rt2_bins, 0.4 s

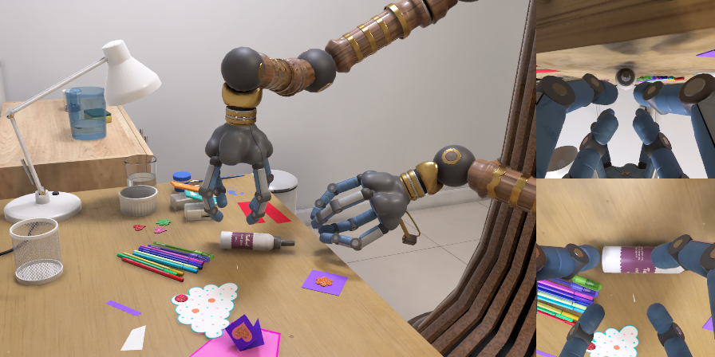R 757 -45 91, 3 -1 -100, -35 94 -2, 73, tips 0 -47 178, 46 0 179, 0 46 179, -46 0 179. L 595 29 61, 79 -36 -50, -3 79 -61, 30, tips 0 24 179, 24 0 179, 0 -25 179, -24 0 179. Camera 1096 954 547, -35 -87 -35, -93 37 3

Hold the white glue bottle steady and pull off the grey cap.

0 128 128 125 128 128 128 159 128 128 128 128 128 128 128 128 128 128 128 128 128 128 124 128 128 128 216 128 128 128 128 128 128 128 128 128 128 128 128
